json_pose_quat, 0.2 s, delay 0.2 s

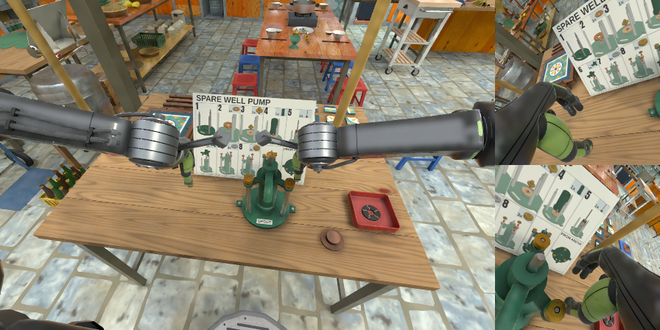R 492 -78 194, 0 -1 -100, 98 -18 0, 40, tips 16 26 123, 24 81 126, 6 82 125, -10 41 66, -22 39 59. L 420 202 231, 1 0 -100, -93 -36 -1, 46, tips 15 -16 125, 24 -77 125, 7 -77 125, -10 -40 66, -21 -39 60. Base. Camera 104 10 633, 67 9 -74, 14 -99 0
{"right": {"position": [0.492, -0.078, 0.194], "rotation": [0.002, 0.769, 0.639, -0.002], "gripper": 0.040, "thumb": [0.016, 0.026, 0.123], "index": [0.024, 0.081, 0.126], "middle": [0.006, 0.082, 0.125], "ring": [-0.010, 0.041, 0.066], "little": [-0.022, 0.039, 0.059]}, "left": {"position": [0.420, 0.202, 0.231], "rotation": [0.003, -0.824, 0.567, -0.006], "gripper": 0.046, "thumb": [0.015, -0.016, 0.125], "index": [0.024, -0.077, 0.125], "middle": [0.007, -0.077, 0.125], "ring": [-0.010, -0.040, 0.066], "little": [-0.021, -0.039, 0.060]}, "base": [0.000, 0.000, 0.000]}

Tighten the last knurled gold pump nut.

{"right": {"position": [0.479, -0.049, 0.196], "rotation": [0.000, 0.749, 0.662, -0.005], "gripper": 0.058, "thumb": [0.012, 0.007, 0.124]}, "left": {"rotation": [0.004, -0.824, 0.567, -0.007], "index": [0.024, -0.078, 0.125], "little": [-0.021, -0.039, 0.059]}}
